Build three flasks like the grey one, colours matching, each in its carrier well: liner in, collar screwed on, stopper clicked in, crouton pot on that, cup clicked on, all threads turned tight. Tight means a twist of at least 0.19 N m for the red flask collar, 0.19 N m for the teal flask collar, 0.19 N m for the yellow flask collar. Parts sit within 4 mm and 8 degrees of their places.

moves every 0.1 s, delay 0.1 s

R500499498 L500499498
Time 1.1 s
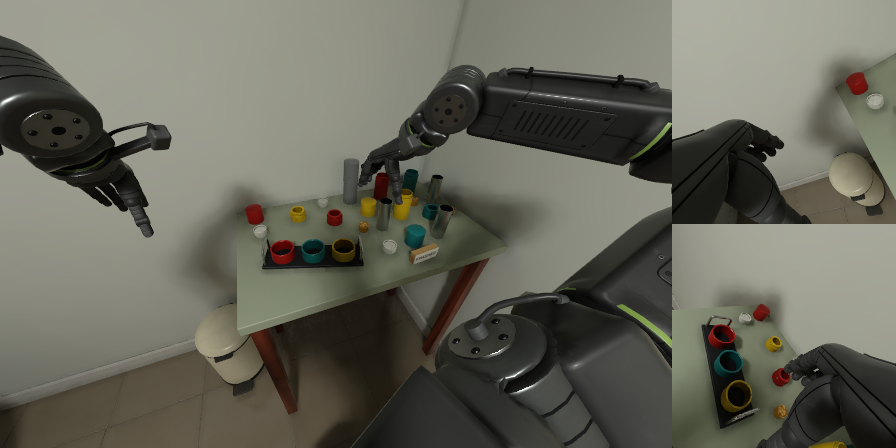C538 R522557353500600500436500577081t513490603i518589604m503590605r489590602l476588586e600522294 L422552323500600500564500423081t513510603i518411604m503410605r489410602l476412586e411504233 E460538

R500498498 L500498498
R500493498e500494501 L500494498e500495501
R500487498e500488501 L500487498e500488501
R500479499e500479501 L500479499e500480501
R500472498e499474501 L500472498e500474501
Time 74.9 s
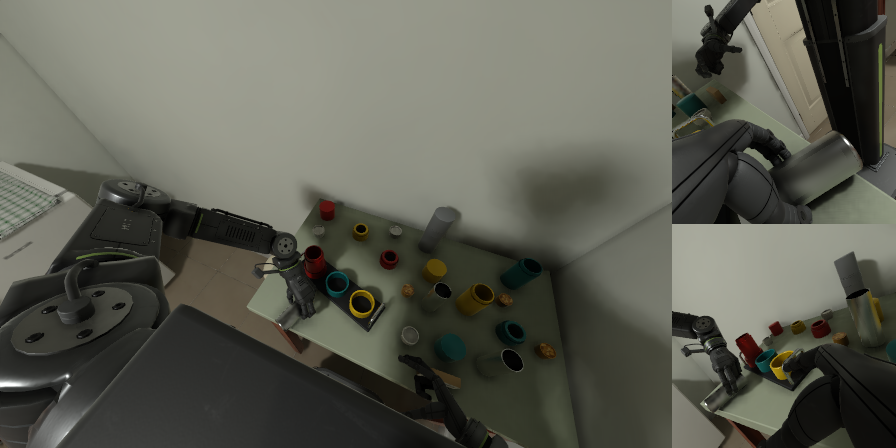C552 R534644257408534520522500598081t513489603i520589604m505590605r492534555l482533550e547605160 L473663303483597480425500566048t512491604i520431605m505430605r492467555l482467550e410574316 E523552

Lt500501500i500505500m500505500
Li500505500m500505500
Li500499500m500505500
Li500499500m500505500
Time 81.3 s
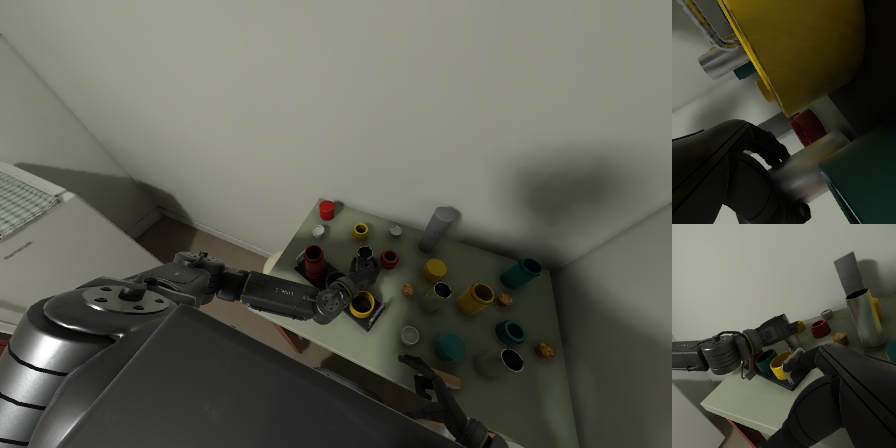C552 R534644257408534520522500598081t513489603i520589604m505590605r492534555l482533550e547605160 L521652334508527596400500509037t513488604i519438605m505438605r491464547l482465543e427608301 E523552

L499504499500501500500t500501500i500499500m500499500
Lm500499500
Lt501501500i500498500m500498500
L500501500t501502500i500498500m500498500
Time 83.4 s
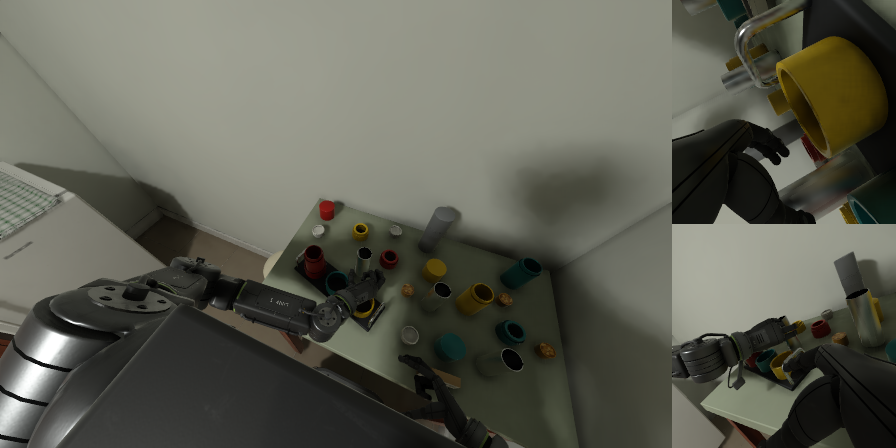C552 R534644257408534520522500598081t513489603i520589604m505590605r492534555l482533550e547605160 L520649323508533594400500509058t513497604i520426605m505426606r492467555l482467550e425609299 E523552

L500478501475500502500
L500478501474500502500
L500478501474500502500
L500478501474500502500
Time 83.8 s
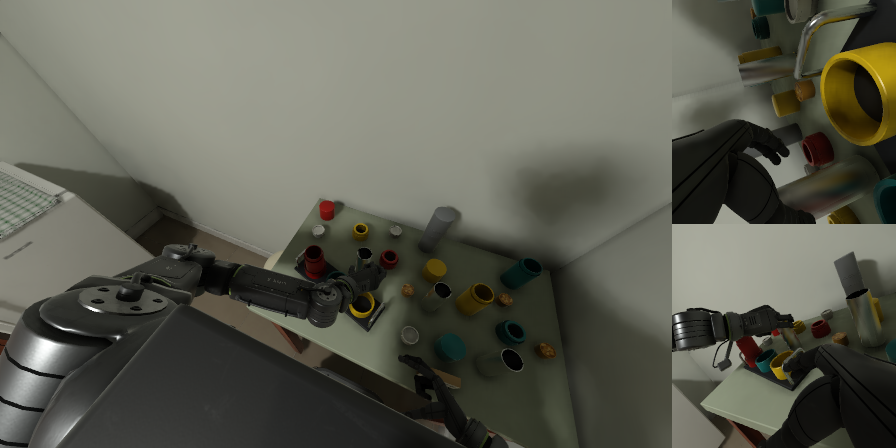C552 R534644257408534520522500598081t513489603i520589604m505590605r492534555l482533550e547605160 L520644324507555583400499509058t513497604i520426605m505426606r492467555l482467550e423604304 E523552

L501478501474500502500
L500478501474500502500
L500479501474500502500
L500479502474500502500
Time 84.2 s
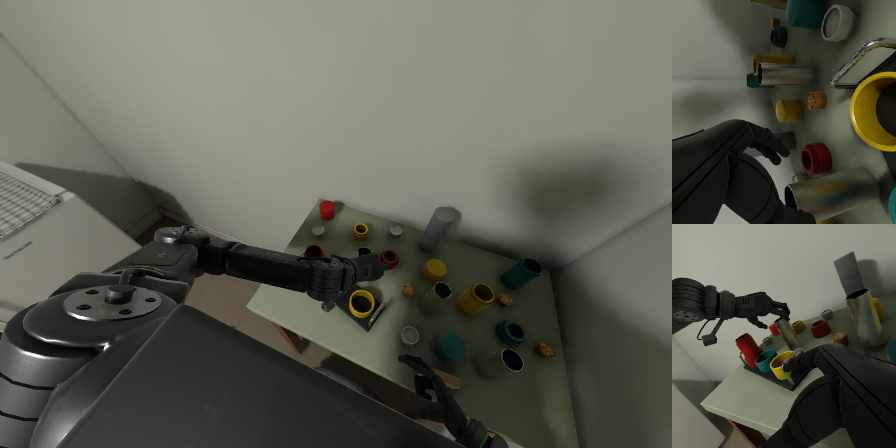C552 R534644257408534520522500598081t513489603i520589604m505590605r492534555l482533550e547605160 L520639324506573568400500509058t513497604i520426605m505426606r492467555l482467550e422597310 E523552

L500479502474500502500e501470521
L500479502473500502500e502471519
L500479502473500502500
L500479502473500502500
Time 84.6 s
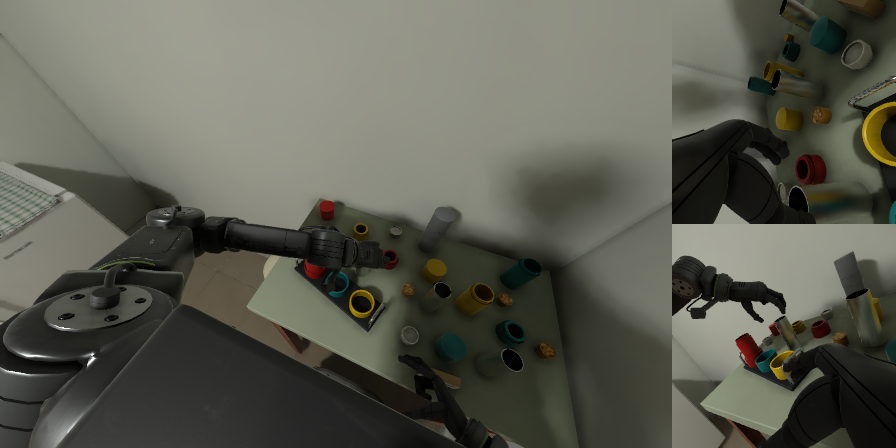C552 R534644257408534521522500598081t513489603i520589604m505590605r492534555l482533550e547605160 L520633324503590543400500509058t513497604i520426605m505426606r492467555l482467550e422588316 E523552

L500480502474500502500
L500481502475500502500
L501485502478500502500
L501493501482500501500
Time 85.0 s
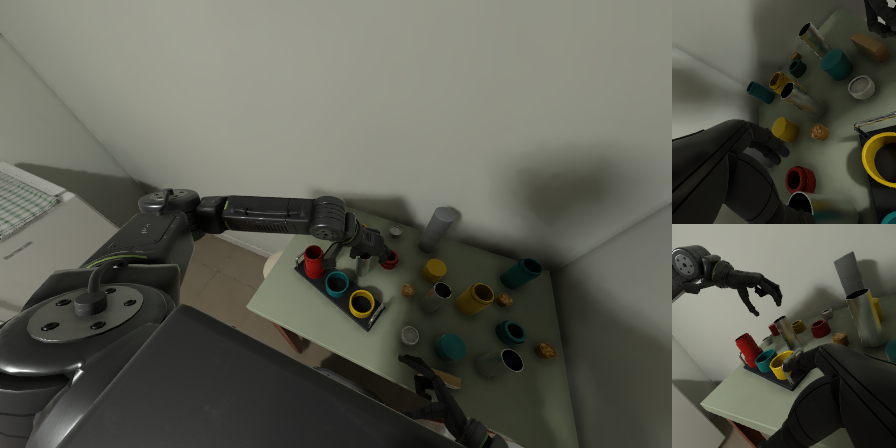C552 R534644257408534520522500598081t513489603i520589604m505590605r492534555l482533550e547605160 L520628324501598520400500509058t513497604i520426605m505426606r492467555l482467550e423582320 E523552

L501502500488500501500
L500505499
hold
L499502499499500500500
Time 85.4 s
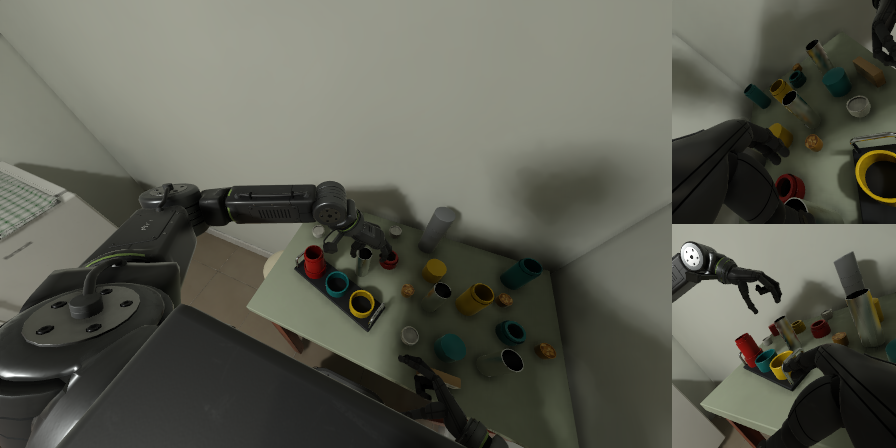C552 R534644257408534520522500598081t513489603i520589604m505590605r492534555l482533550e547605160 L521626324500600502400500509058t513497604i520426605m505426606r492467555l482467550e424580321 E523552

hold
hold
hold
L500501503500503500500
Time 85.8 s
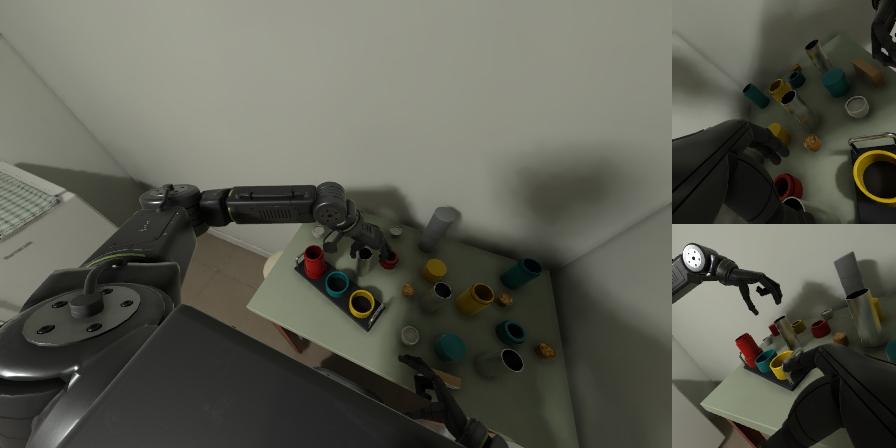C552 R534644257408534520522500598081t513489603i520589604m505590605r492534555l482533550e547605160 L520627324500600500400500509058t513497604i520426605m505426606r492467555l482467550e424581321 E523552

L501503508500506500500
L502506516500510500500
L502508523500514500500
L502510525500516500500
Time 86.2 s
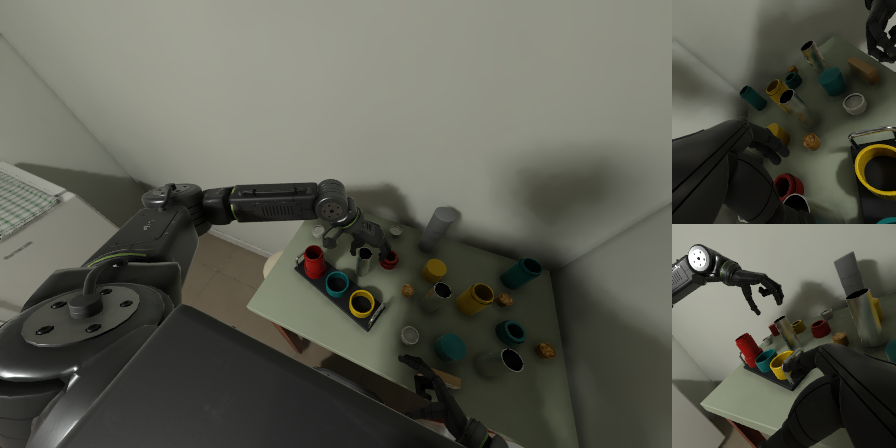C552 R534644257408534520522500598081t513489603i520589604m505590605r492534555l482533550e547605160 L521628327500600500401500515058t513497604i520426605m505426606r492467555l482467550e425581322 E523552

L502512524500516500500
L501515519500512500500
L501516512500508500500
L500512506
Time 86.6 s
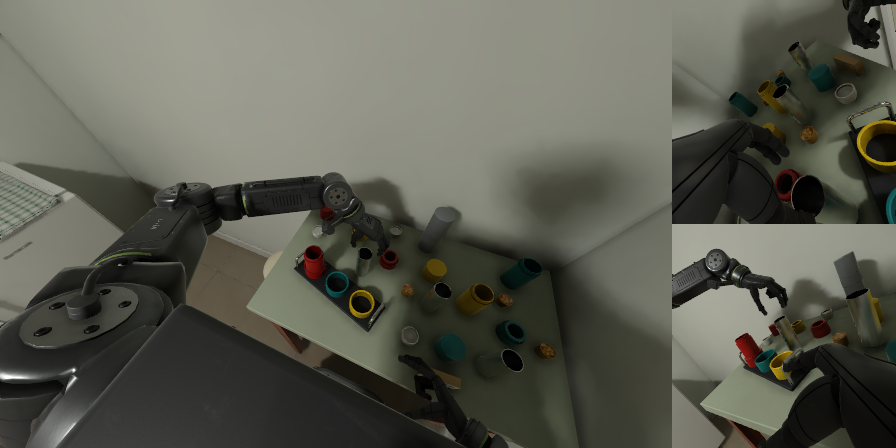C552 R534644256408534520522500598081t513489603i520589604m505590605r492534555l482533550e547605160 L521632334499600499405500530058t513497604i520426605m505426606r492467555l482467550e429581323 E523552

L500507502501502500500
hold
hold
hold
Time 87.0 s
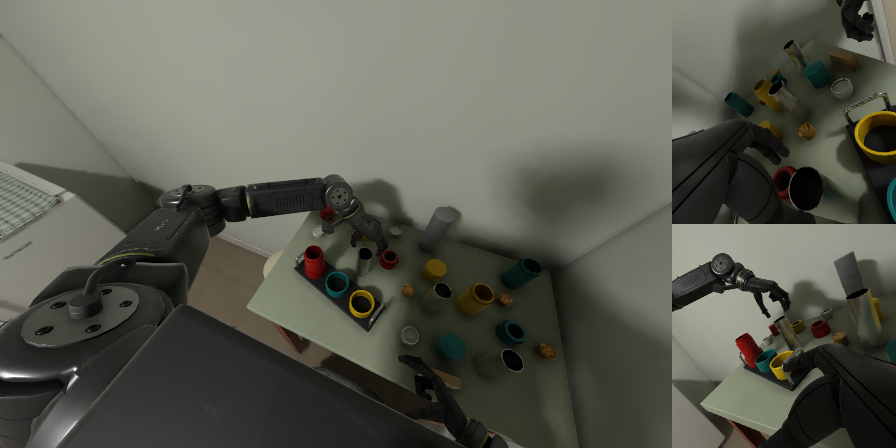C552 R534644256408534520522500598081t513489603i520589604m505590605r492534555l482533550e547605160 L521635335500600500406500533058t513497604i520426605m505426606r492467555l482467550e431583323 E523552

L499507498
L498514497t500497500i500503500m500503500
L498520497t500494500i500505500m500505500
L498520497
L499515498t500495500i500505500m500505500
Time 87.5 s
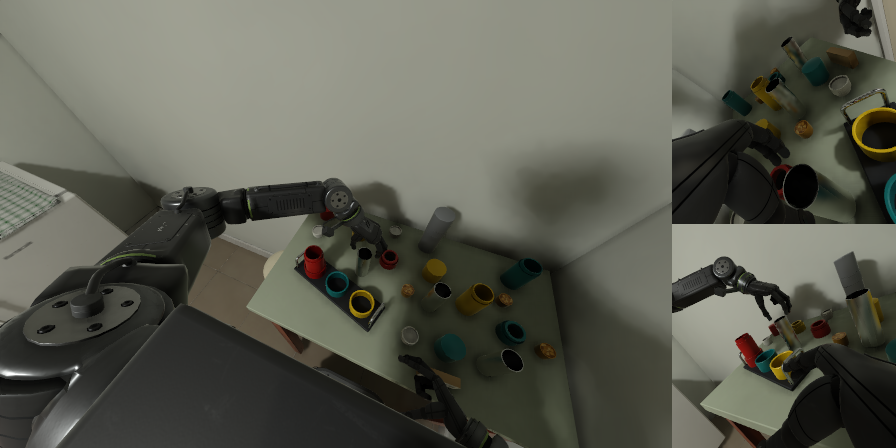C552 R534644257408534520522500598081t513489603i520589604m505590605r492534555l482533550e547605160 L521638335500600500405500533054t513494604i520428605m505428606r492467555l482467550e431584322 E523552

L499509498500501500500t500495500i500505500m500505500
Lt500495500i500505500m500505500
L500501499t500496500i500505500m500506500
Lt499500500i500505500m500506500
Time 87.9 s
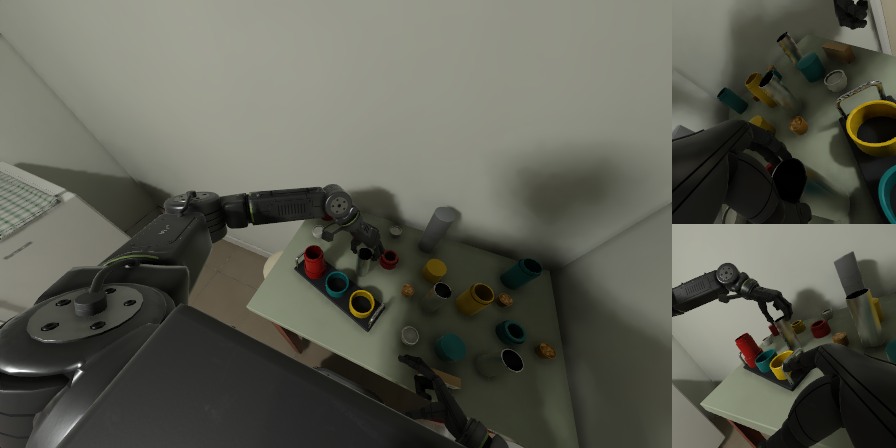C552 R534644257408534520522500598081t513489603i520589604m505590605r492534555l482533550e547605160 L521642335499600500406500533043t513489604i519433605m505433606r492467555l482467550e431586322 E523552

L500499499t500498500i500501500m500501499
Lt501491499i500502500m500502499r500499499l500500499
Lt501484498i500504499m500504498r500500497l500500498
Lt501483497i500506499m500506498l501500498
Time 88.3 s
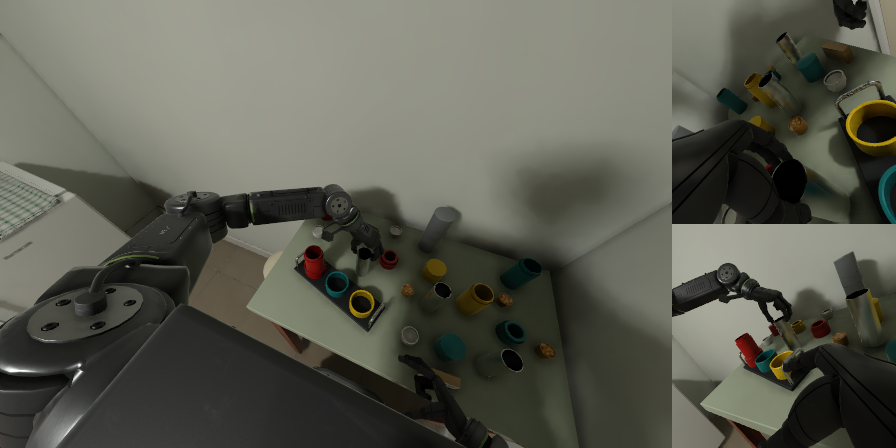C552 R534644257408534520522500598081t513489603i520589604m505590605r492534555l482533550e547605160 L521642335499600500406499534040t513488604i520436606m505436605r492466555l482467550e431586322 E523552

Li499509498m500509498l501500498
Lr500500498l501500498
Lr500500498
Li499508499r500500498l500500498
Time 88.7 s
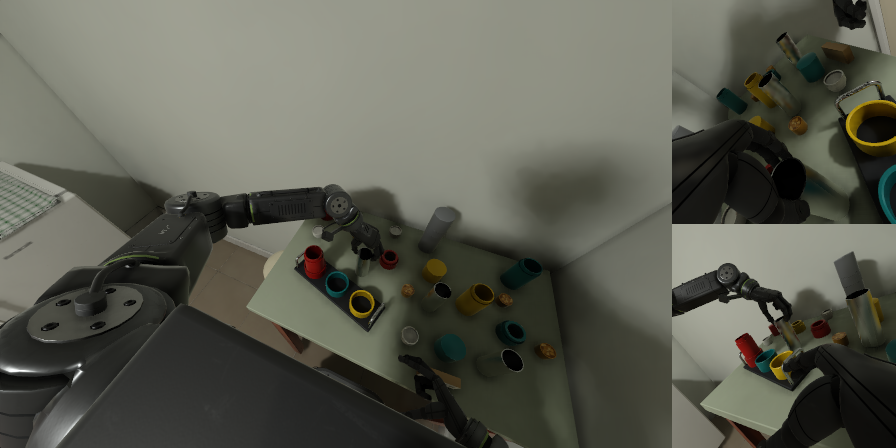C552 R534644257408534520522500598081t513489603i520589604m505590605r492534555l482533550e547605160 L521642335499600500406500534037t513486604i520436605m505437605r492467552l483467547e431586322 E523552

L500499498
Lt501484497m500508498r500500498l500500498
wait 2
L499489499r500499498l500499499
L498477499e494488504
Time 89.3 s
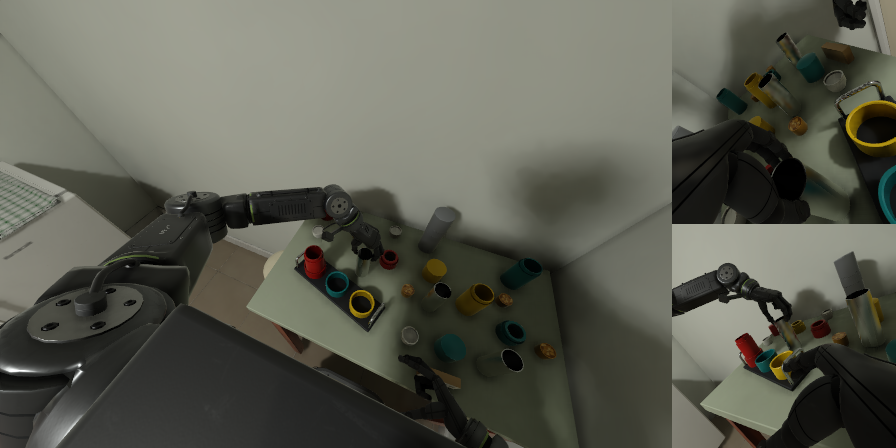C552 R534644257408534520522500598081t513489603i520589604m505590605r492534555l482533550e547605160 L521642335499600500406500534037t513486604i520436605m505437605r492467549l482467545e431586322 E523552

L494459499e489480506
L489446499500499500500e484474506
L480439499500498500500e476471503
L472438500500497500500r499499499l500499499e469470499
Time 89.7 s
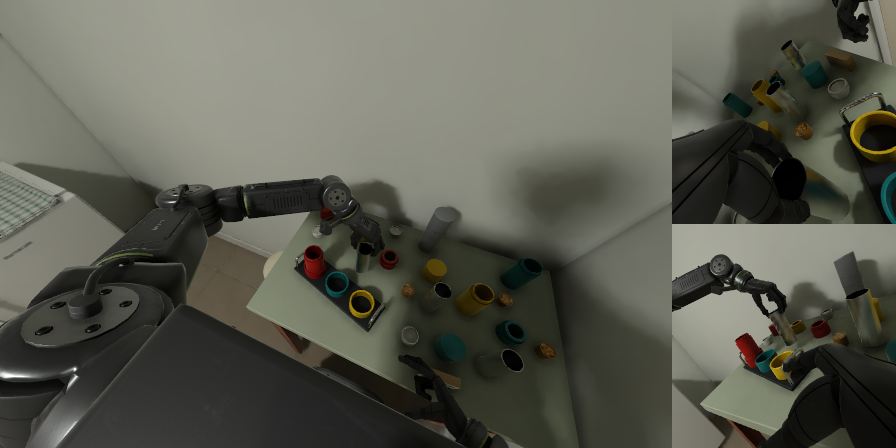C552 R534644256408534520522500598081t513489603i520589604m505590605r492534555l482533550e547605160 L520635335500600500406500533037t513486604i520436605m505437605r492466548l482466544e429581323 E523552

L460443500500497500500
L450450500500496500500
L441460500500495500500
L436469499499495500500r500499500
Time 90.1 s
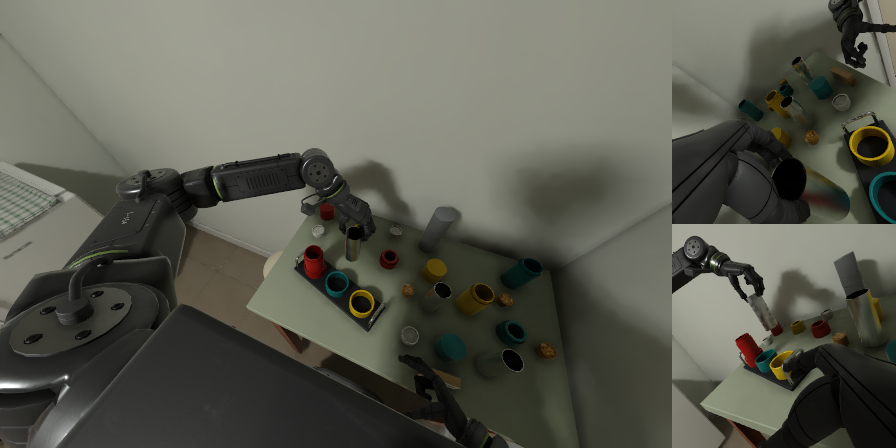C552 R534644256408534520522500598081t513489603i520589604m505590605r492534555l482533550e547605160 L512617335500600501405500531037t513486604i520436605m505437605r491465547l482465543e418572322 E523552

L436480499499495500500
L440489500499495500500
L454500500
L470508500
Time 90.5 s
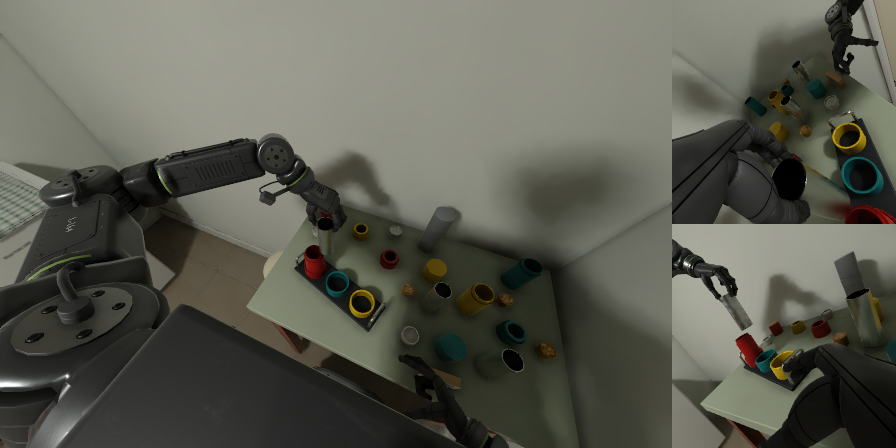C552 R534644257408534520522500598081t513489603i520589604m505590605r492534555l482533550e547605160 L491607335501600500403501525037t513486604i520436605m505437605r491464547l482465543e403565313 E523552

L485510500500499501500
hold
L498503499
hold
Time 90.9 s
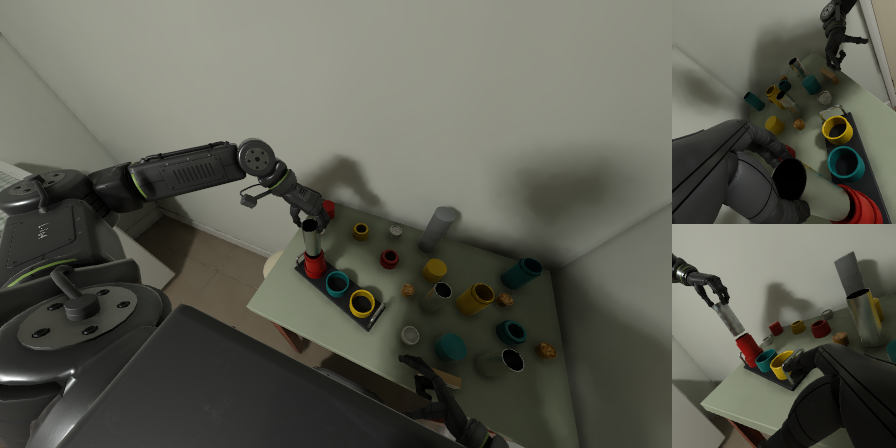C552 R534644257408534520522500598081t513489603i520589604m505590605r492534555l482533550e547605160 L484609336500600500403500523037t513486604i520436605m505437605r491464547l482465543e397563308 E523552

hold
hold
L501503499
L502507499
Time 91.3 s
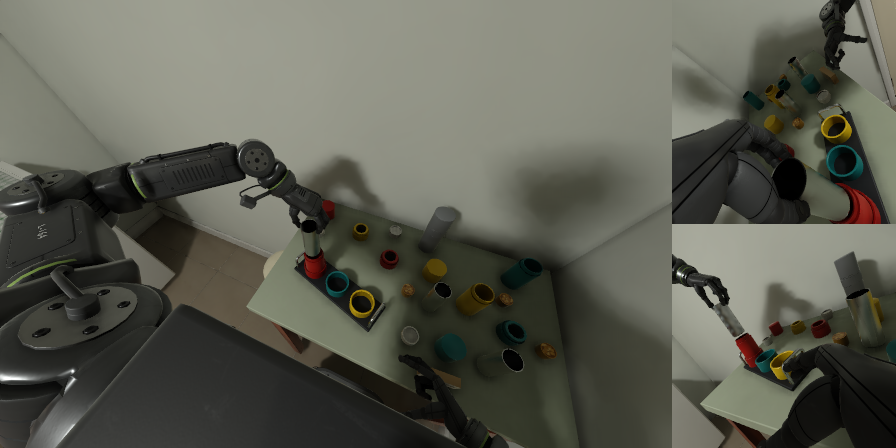C552 R534644257408534520522500598081t513489603i520589604m505590605r492534555l482533550e547605160 L483610335500600500403500523037t513486604i520436605m505437605r491464547l482465543e397563308 E523552

L502511499
L501512499
L501512499
L500511499
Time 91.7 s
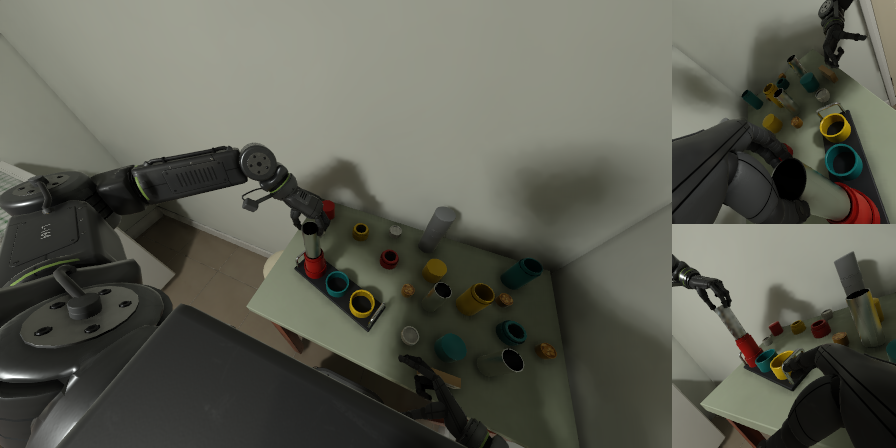C552 R534644257408534520522500598081t513489603i520589604m505590605r492534555l482533550e547605160 L484612335500600500403500523037t513486604i520436605m505437605r491464547l482465543e397564308 E523552

L500508498
L500506498
hold
hold
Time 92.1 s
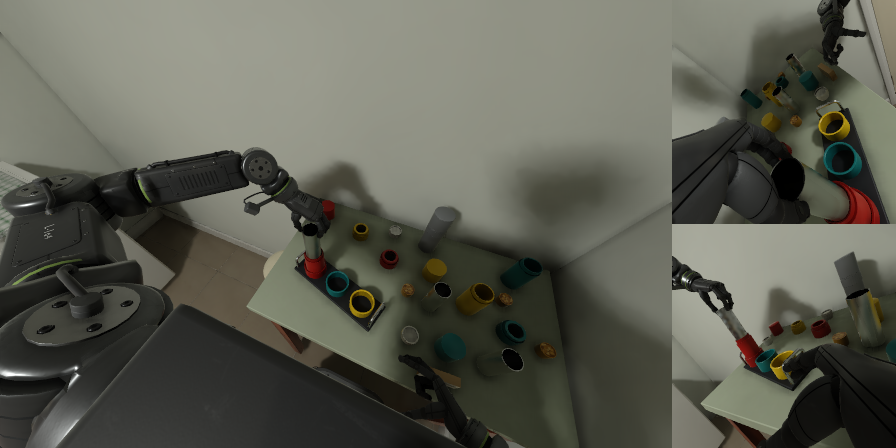C552 R534644257408534520522500598081t513489603i520589604m505590605r492534555l482533550e547605160 L484614336500600501403500523037t512487604i520437605m505437605r491464547l482465543e398565308 E523552

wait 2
L500502499t501488498i499506499m500505499
L500500499t501496500i500502500m500502500
Lt500501500i500499500m500499500
L500499499t500501500i500498500m500499500
L500494499499501498500t500501500i500498500m500498500
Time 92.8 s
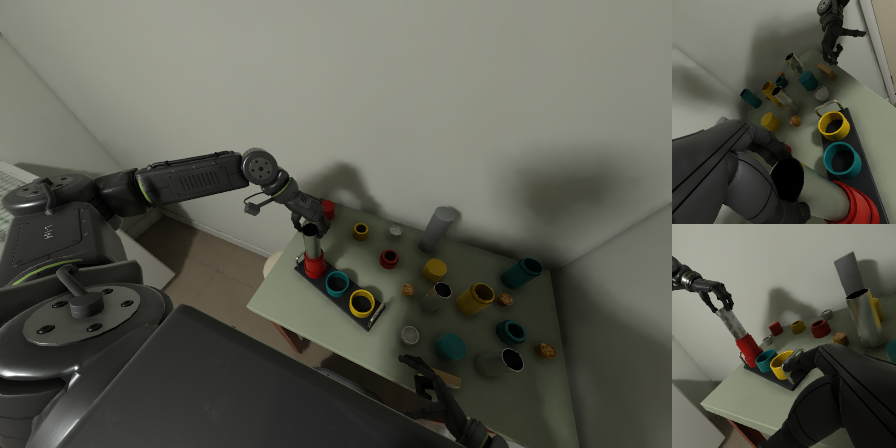C552 R534644257408534520522500598081t513489603i520589604m505590605r492534555l482533550e547605160 L484615336500600500403500523039t512488604i520436605m505436605r491464547l482465543e398565308 E523552

L499487499499501495500t500502500i500498500m500498500
L499483499498500493500t500504500i500495500m500495500r500500501l500500501
L499483499499500493500t500496500i500503500m500503500r500502508l501502507
L500487499499500495500t500489500i500510500m500510500r500502508
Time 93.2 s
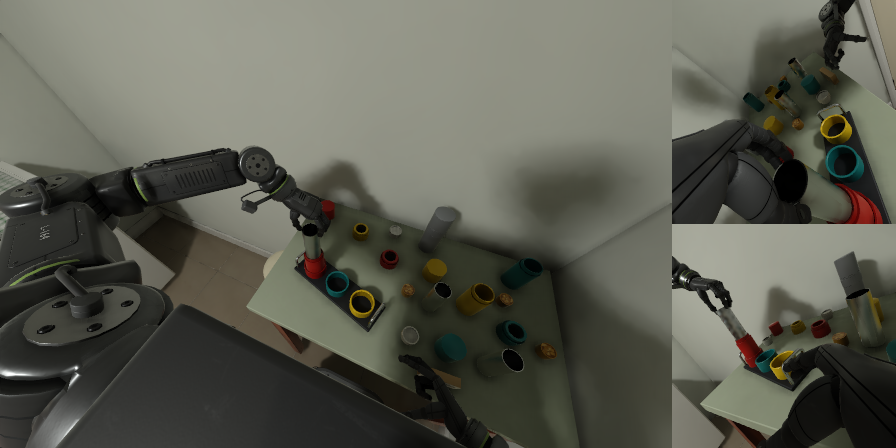C552 R534644257408534520522500598081t513489603i520589604m505590605r492534555l482533550e547605160 L484612335503600499403504524045t512490604i520433605m505433605r491464547l482465543e397564307 E523552

Lt500487500i500512500m500512500
Lt500488500i500512500m500511500l500500502
Lt500491500i500505500m500505500
Lt500497500i500504500m500504500
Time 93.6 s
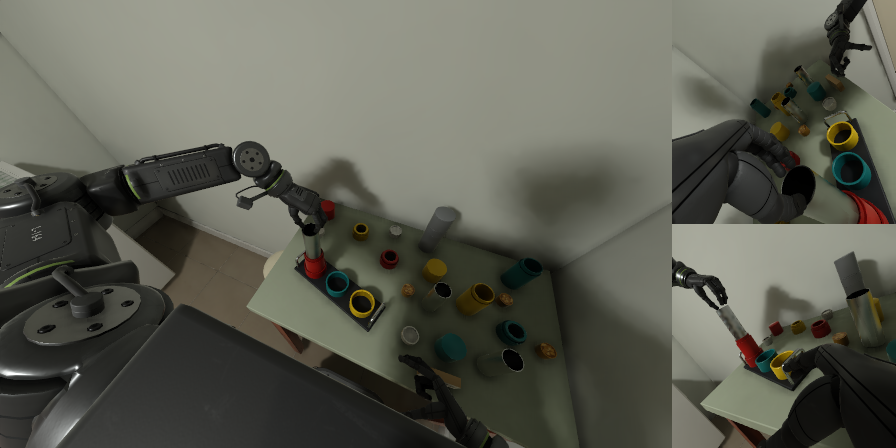C552 R534644257408534520522500598081t513489603i520589604m505590605r492534555l482533550e547605160 L484609335508600498403508524022t512479604i520444605m505444605r491466555l482467550e396563306 E523552

Lt500497500
Lt501497499i499504499m500503499
Lt500499500i500501500m500501500
Lt500499500
hold
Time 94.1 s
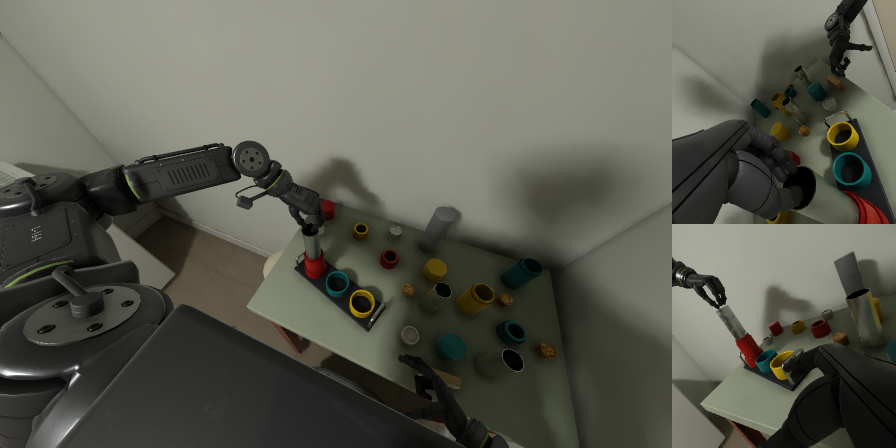C552 R534644257408534520522500598081t513489603i520589604m505590605r492534555l482533550e547605160 L484609335508600498403508524012t513473604i520449605m505449605r491466555l482467550e396563306 E523552

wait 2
L500505499
L499510499
L498514499
L498514499
L499513499
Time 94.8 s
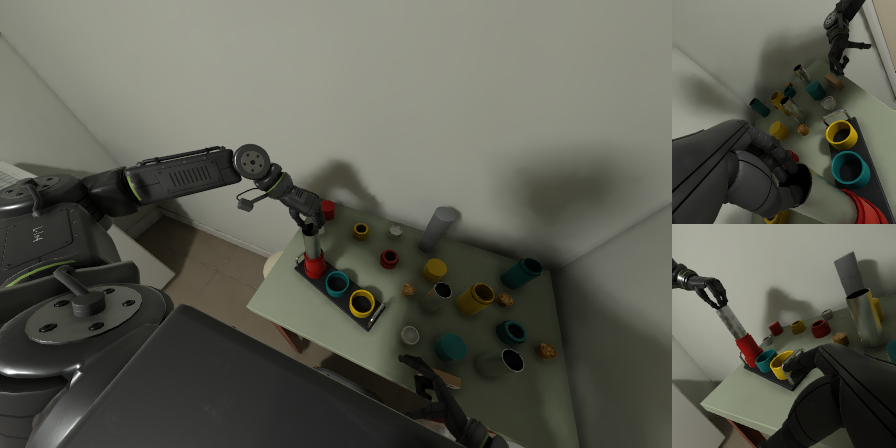C552 R534644257408534520522500598081t513489603i520589604m505590605r492534555l482533550e547605160 L483611335508600498403508524012t513473604i520449605m505449605r491466555l482467550e396563306 E523552

L499514499t500502501
L499517499t500504501m500496501
L498520499499501501500t500506502
L498521500t500508502i500499500m500495502e503504502
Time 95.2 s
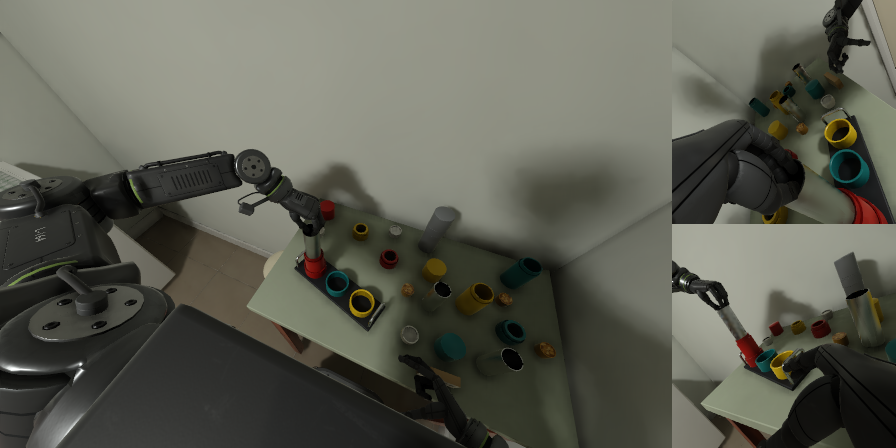C552 R534644257408534521522500598081t513489603i520589604m505590605r492534555l482533550e547605161 L483614336509600499403509524005t513468603i520449605m505451604r491466555l482467550e395564306 E523552

L498522501t500509502e502502502
L498522501t500511502i500498500m501495503e502502502
L498522501t500512502m501494503e502505501
L498523500t500513502m501494504
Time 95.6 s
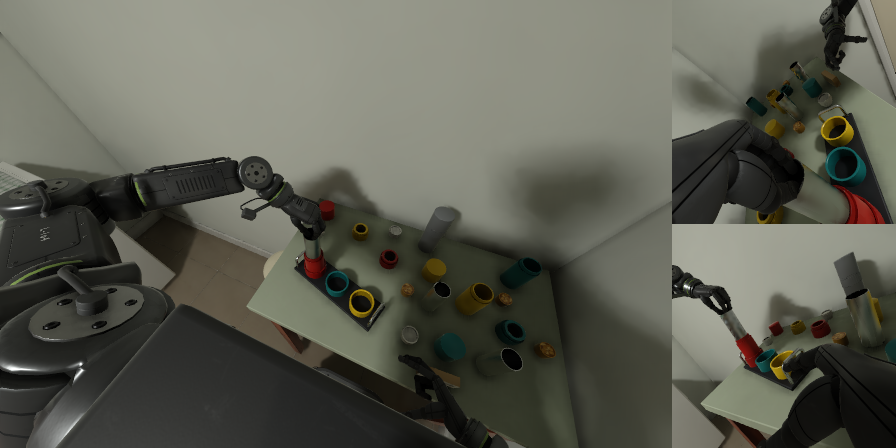C552 R534644257408534521522500598081t513489603i520589604m505590605r492534555l482533550e547605160 L483618336509600498403509524005t512467603i520449605m505451603r491466555l482467550e396565307 E523552

L498524500t500514502m500493504
L498526500
L500520500t500498500i500501500m500501499
L501520499t500494499i500501500m500503498
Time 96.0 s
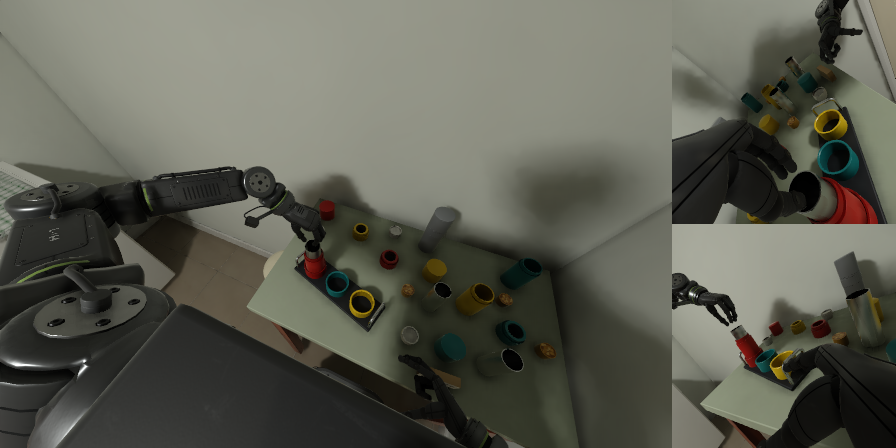C552 R534644257408534521522500598081t513489603i520589604m505590605r492534555l482533550e547605160 L483624335508600498403508524020t512479605i520448605m506445607r491466555l482467550e397567306 E523552

L501521498t500493499m500503498
L501521499
L501522499m500501500
L500523499
